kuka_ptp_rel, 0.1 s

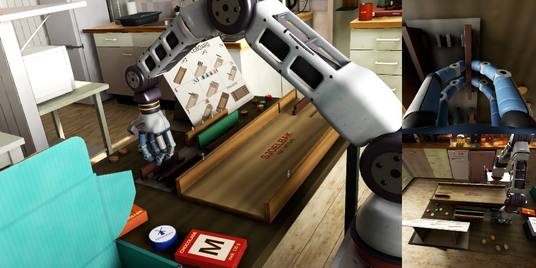R joints 6 45 79 0 57 -5, 954 -66 41, -1 0 -100, 100 -2 -1, 5, tips 18 -10 146, 18 10 146, -18 10 146, -18 -11 146. Torso joints 362. Base. Camera 223 691 543, 55 -74 -39, -82 -55 -12

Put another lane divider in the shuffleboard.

PTP_REL {A1 0.04, A2 -0.55, A3 -0.32, A4 0.00, A5 0.87, A6 -0.05}
GRIP(0.0)
